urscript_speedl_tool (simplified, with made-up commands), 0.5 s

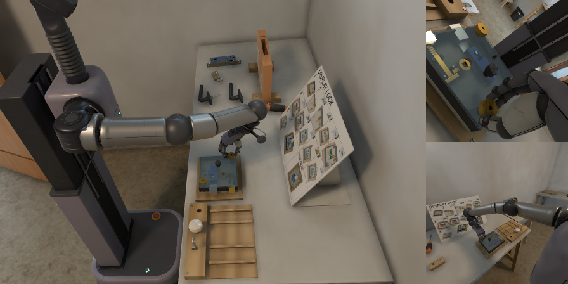R -13 914 850, 1 100 1, -99 1 -13, 17, tips 12 24 104, 20 55 105, 5 53 105, -8 37 47. Base. Camera 1778, -6 70 71, 100 9 0

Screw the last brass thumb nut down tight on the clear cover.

speedl(in_tool([0.000, -0.002, 0.000, 0.02, 0.00, 1.98]), a=5)
rq_move(250)
set_thumb([0.000, 0.000, 0.000])
set_index([0.000, 0.000, 0.000])
set_middle([0.000, 0.000, 0.000])
set_ring([0.000, 0.000, 0.000])
set_base([0.000, 0.000, 0.000])
